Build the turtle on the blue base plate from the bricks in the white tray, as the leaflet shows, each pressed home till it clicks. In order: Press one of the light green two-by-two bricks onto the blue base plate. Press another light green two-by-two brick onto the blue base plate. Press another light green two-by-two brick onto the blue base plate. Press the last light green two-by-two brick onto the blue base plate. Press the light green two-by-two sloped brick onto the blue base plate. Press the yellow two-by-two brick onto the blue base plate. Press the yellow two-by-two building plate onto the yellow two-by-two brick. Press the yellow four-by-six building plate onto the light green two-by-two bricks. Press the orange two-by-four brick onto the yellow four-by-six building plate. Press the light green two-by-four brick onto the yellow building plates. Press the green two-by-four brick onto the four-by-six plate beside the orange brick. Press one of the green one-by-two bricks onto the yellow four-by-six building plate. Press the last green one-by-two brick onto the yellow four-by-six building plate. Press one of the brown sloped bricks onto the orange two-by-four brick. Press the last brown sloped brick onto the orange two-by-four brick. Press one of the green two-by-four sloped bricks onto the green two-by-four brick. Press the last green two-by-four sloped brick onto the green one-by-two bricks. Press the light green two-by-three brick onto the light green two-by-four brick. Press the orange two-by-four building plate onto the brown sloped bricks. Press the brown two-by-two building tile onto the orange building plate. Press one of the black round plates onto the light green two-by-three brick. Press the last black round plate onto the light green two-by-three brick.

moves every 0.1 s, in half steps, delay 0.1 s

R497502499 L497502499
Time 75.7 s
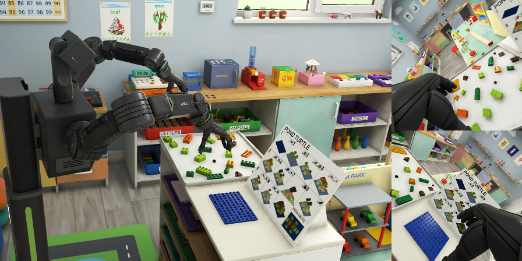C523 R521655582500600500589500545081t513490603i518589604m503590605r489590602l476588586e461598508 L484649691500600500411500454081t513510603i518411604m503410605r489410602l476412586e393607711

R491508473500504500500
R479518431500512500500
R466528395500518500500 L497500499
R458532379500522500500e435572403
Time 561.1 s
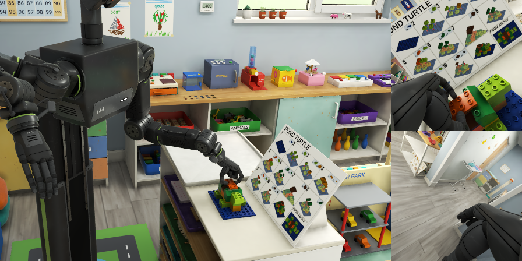C523 R421617454500600500563500422081t513490603i518589604m503590605r489590602l476588586e339555500 L542703604505599485404501474016t514481591i514442593m505462553r492464547l482465543e451663641

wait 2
Lt500495499i501507498
Lt500500501i500501500
Lt500501500i500499500
Lt500502500i500498500
Lt500503500i500497500
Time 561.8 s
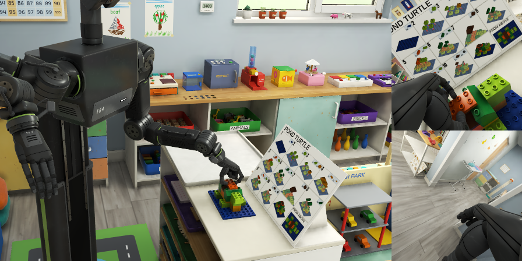C523 R421617454500600500563500422081t513490603i518589604m503590605r489590602l476588586e339555500 L542704604506599485404501474017t514481591i514441592m505462553r492464547l482465543e451663641

L501504502t500504500i500497500
Lt499504500i499497500
Lt500501500i500497500m500501504r500501503l500501503
Li500499499m500500505
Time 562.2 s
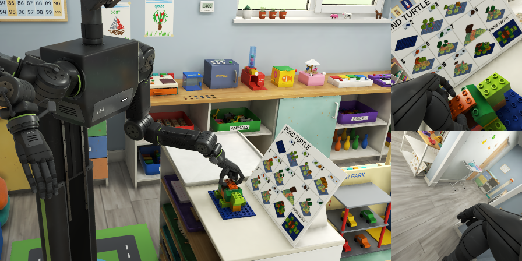C523 R421617453500600500563501422081t513490603i518589604m503590605r489590602l476588586e339555500 L542704604505599485404501474022t513485591i514438593m505462553r492464547l482465543e451663641

Lm500500505r500502506l501502505
Lm500500505r500501503l500500503
Lm500501504l500500502
Lm500501503r500500502l500500501
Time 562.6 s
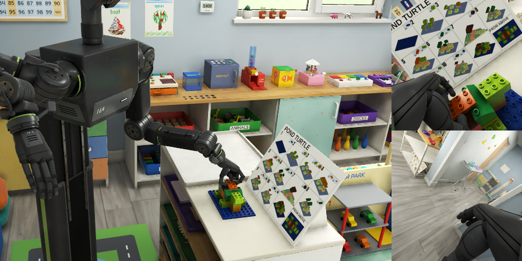C523 R421617453500600500563501422081t513490603i518589604m503590605r489590602l476588586e339555500 L542704604505599485404501474023t513485591i514436592m505463559r492466552l482466547e451663641

Lm500500502r500500503l500500501
L498494501m500500501r500500502l500500501
L498484501r500500502
L499480503
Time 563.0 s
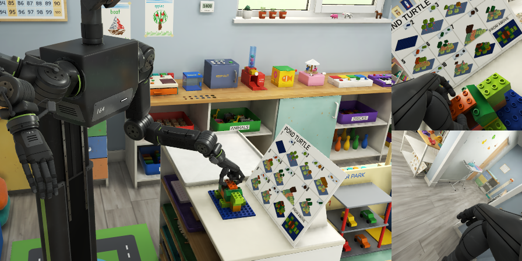C523 R421617453500600500563501422081t513490603i518589604m503590605r489590602l476588586e339555500 L542704604505599485404501474022t513485591i514436592m505463562r492466554l482466548e450663641

L501484502
L501490502l501501501
hold
hold
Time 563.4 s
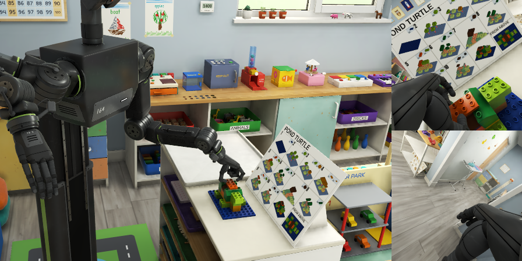C523 R421617453500600500563501422081t513490603i518589604m503590605r489590602l476588586e339555500 L542701604505599485404501474022t513485591i514436592m505463562r492466555l482466549e451663641

hold
L500484500502506499500
L500470500505512496500
L498470501508524493500
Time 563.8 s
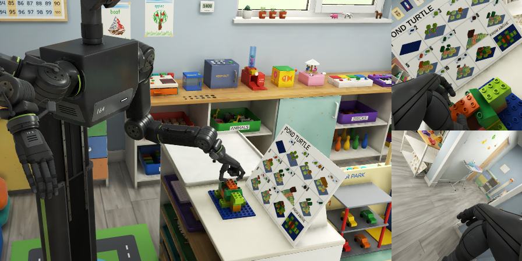C523 R421617453500600500563501422081t513490603i518589604m503590605r489590602l476588586e339555500 L542699604505599485403502475022t513485591i514436592m505463562r492466556l482467550e451663641

L499482503508532488500
L499494503509538485500
L499498503509540485500
L497500503508540484500
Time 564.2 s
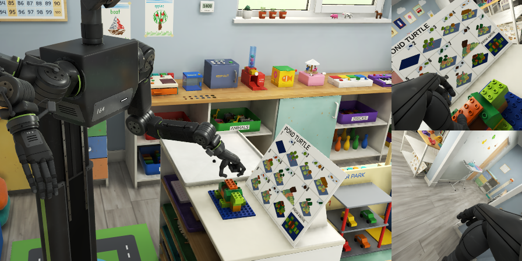C523 R421617453500600500563501422081t513490603i518589604m503590605r489590602l476588586e339555500 L542695604509599489401508490022t513485591i514436592m505463562r492466556l482467550e451661648

L497500503507540484500
L497500503506540483500
L497500503504540483500
L497500503504540483500
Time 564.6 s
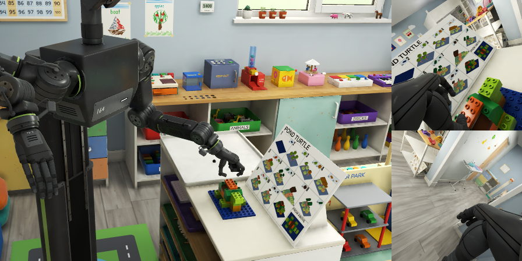C523 R421617454500600500563501422081t513490603i518589604m503590605r489590602l476588586e339555500 L542695605517598491403518517022t513485591i514436592m505463562r492466556l482467550e452657657

L498500505502540484500
L498500505501540482500
L498500505500538483500
L499502503499526487500
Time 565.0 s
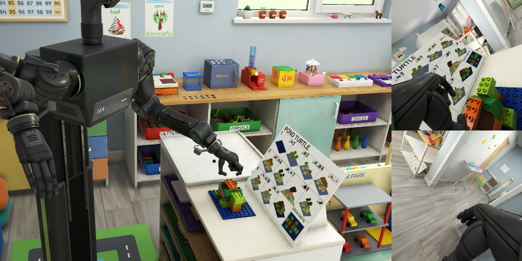C523 R421617454500600500563500422081t513490603i518589604m503590605r489590602l476588586e339555500 L542694605524596488412527540022t513485591i514436592m505463562r492466556l482467550e455650667

L499502503500514494500
hold
hold
hold
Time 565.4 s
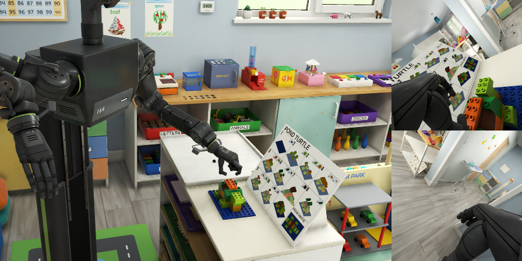C523 R421617454500600500563500422081t513490603i518589604m503590605r489590602l476588586e339555500 L542694606527595485417531547022t513485591i514436592m505463562r492466556l482467550e457646672

Lt503498501i500497501m500500501
Lt519488503i500485505m500501513r500501504l500500501
Lt537472498i502465503m498476538r499492529l500501511
Lt540456486i504452491m498432537r494457545l494483534
Lt523447474i506464489m499414512r494420526l485447532
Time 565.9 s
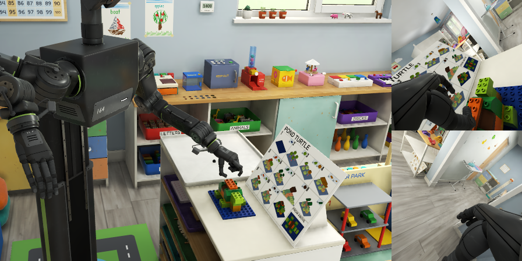C523 R421617454500600500563500422081t513490603i518589604m503590605r489590602l476588586e339555500 L542694606527595485417531547021t533474594i513420597m505462580r491468564l482468553e457646672

Lt499453471i507479488m501435489r495425501l482435512
Lt489470480i505492493r498457485l488450491
Lt491487491i502500500m500494495l496480489
Lt496503502i496519515m499518510r501505503l500495496
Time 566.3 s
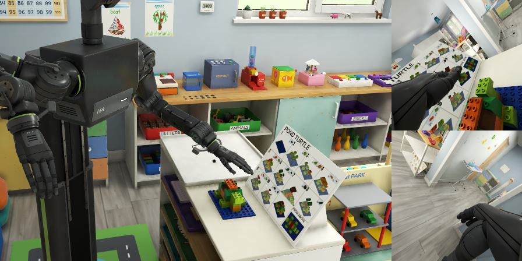C523 R421617454500600500563500422081t513490603i518589604m503590605r489590602l476588586e339555500 L542694606527595485417531547026t554418564i521381584m504377592r485386590l466406580e457646672

Lt494518511i492545524m499560511r502541513l502513507
Lt485531512i494569518m501578486r505574495l510548507
Lt475538503i497556507m502563463r505569467l515563483
Lt475531495i500534499m503529464r503539456l511547467
